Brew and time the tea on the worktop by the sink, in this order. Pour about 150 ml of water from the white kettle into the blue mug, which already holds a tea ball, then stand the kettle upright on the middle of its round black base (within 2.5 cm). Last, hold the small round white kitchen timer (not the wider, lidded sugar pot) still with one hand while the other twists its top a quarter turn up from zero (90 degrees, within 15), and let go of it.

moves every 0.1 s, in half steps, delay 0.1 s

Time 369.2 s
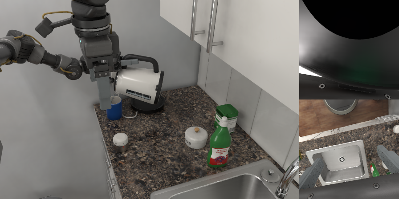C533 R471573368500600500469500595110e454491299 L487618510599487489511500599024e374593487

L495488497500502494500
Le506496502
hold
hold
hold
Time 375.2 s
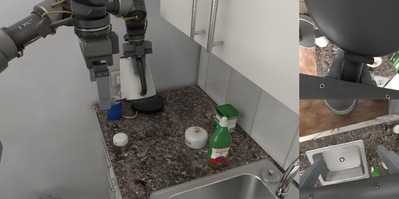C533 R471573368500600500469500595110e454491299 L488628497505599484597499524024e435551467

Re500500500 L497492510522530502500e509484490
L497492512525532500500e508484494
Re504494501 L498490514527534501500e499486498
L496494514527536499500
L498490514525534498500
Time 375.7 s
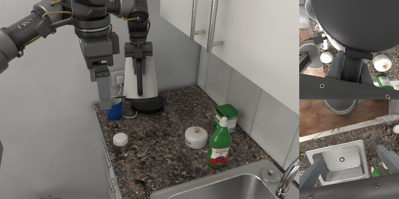C533 R471573368500600500469500595110e453491299 L488629500502600501600498496024e434549467

L498494514524534496500e484494514
L500490515526534496500e483500516
L501492511522534495500e474502522
L503492513520536493500e469500525
L507502520521534489500e470512527
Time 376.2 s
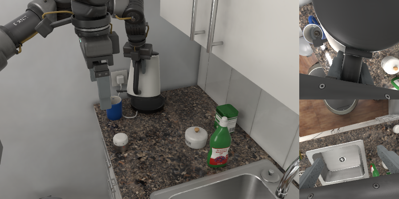C533 R471573368500600500469500595110e454491299 L489630504508598518594499465024e427549472

L510512532526530488500e470524527
L515524543529524485500e474538528
L520532551529522485500e474550528
L522532551525518484500e477550525
L516524541521514485500
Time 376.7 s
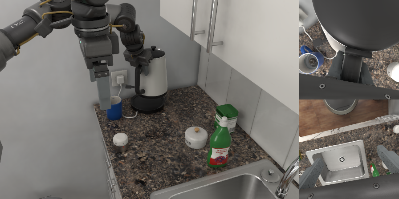C533 R471573368500600500469500595110e454491299 L493638516523591535584500445024e420559478

L510510523515508490500
hold
L500486494
hold
hold
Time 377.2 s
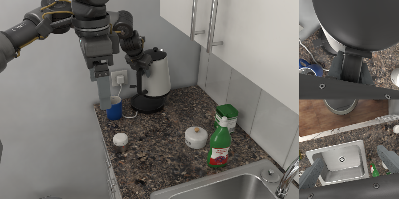C533 R471573368500600500469500595110e454491299 L495641519527588538582500442024e419561479

L499488498505500495500
L498492501
L493502504
L484514506505500497500
L477526508502500499500
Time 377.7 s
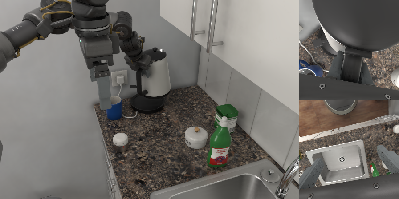C533 R471573368500600500469500595110e454491299 L494643520528588538582499442024e417563480

L472534513502500501500
L471538515502500501500
Re499500502 L471536515502498501500e490534508
L477532510
L481526508503500497500
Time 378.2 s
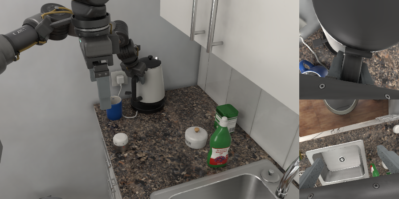C533 R471573368500600500469500595110e454491299 L487655524525590535582500443024e415570481

L489518503
L494512498
L499506498
L501502496505500497500
hold
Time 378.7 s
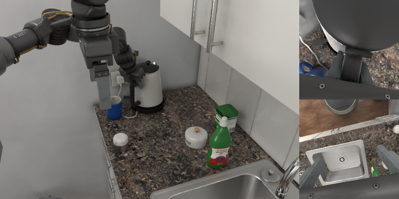C533 R471573368500600500469500595110e454491299 L486661525525590535582499442024e415573482

hold
hold
hold
L498498499500500500536
hold
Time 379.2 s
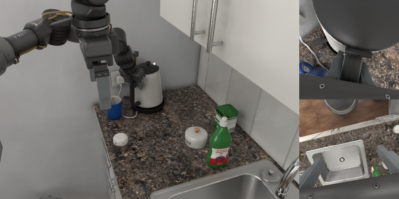C533 R471573368500600500469500595110e454491299 L486661525525590534582499442024e415573482

L499498498
hold
hold
hold
L494494492500500500503
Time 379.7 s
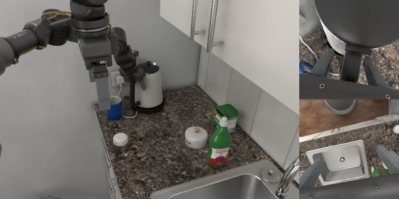C533 R471573367500600500469500595110e454491299 L486661525525590535582500442060e415573482

L484480475
L472464457500500500505
L460452446
L456446439500500500504
L455446436
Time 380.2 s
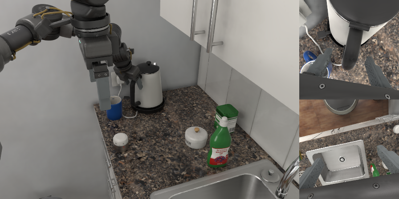C533 R471573367500600500469500595110e454491299 L479652515525590535582500442072e404568485

L458452441499500502503
L464458449
L474470464
hold
hold
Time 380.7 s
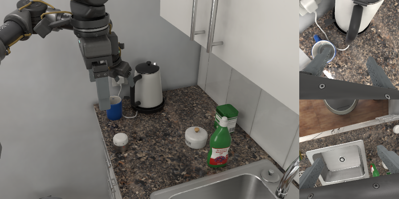C533 R471573367500600500469500595110e454491299 L471643504525590536582500442075e396564487

hold
L500500500
hold
R501506502501504498500 L500500494
R502520509504510493500 L499504487498500501500
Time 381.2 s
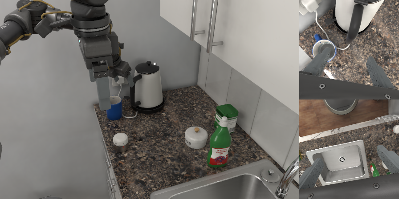C533 R471573367501600500469500595110e454491300 L471643504525590535582500442075e396564486

R506536516507516487500 L499508481495500503500
R508548523510520484500 L499510481495500503500
R511554528513522483497 L499510481495500503503
R511558530515524481500 L497510481495500503500
R511556530519526482496 L497508481495500503500
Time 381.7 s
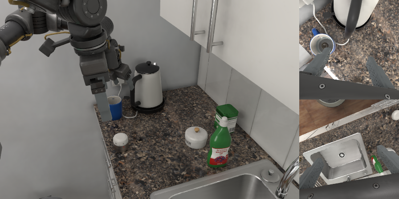C533 R473584373514599508485494599107e456494304 L471645500523592532582500442078e398565486

R509556529521524485500 L497508479495500503500
R507554529524522488500 L498510477495500503500
R507556529525522490500 L497512472495500505500
R509554529527522493497 L497514472495500505500e516494496
R509554529528522495500 L497514470495500505500
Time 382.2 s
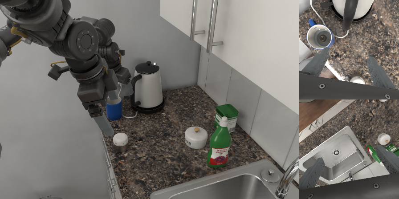C533 R475598381526594523504475597103e461499311 L470648494520594528582500442078e400565486

R509554529532522498500 L497512470493500504503
R506556531533520500500 L497512470492500506500
R506554531532518502500e528536528 L497512470493500504500
R506554531532518504500e528540528 L497514470495500505500
R504554530533518507497e548554523 L496514470495500505500
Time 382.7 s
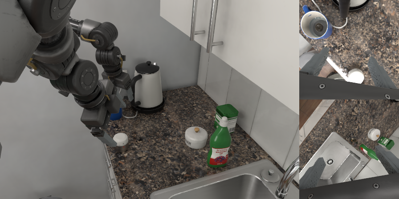C533 R477612388531585542521451585103e468508318 L470652487516596522582500442081e404565485

R502554532535516509500e571572515 L495514472492500506500
R504554530536514514500 L497514470492500506500
R507554529537514516500 L499514471493500504503
R506554531536514520497e575592497 L500512469495500505500
R503552530536512522500 L496512470495500505500
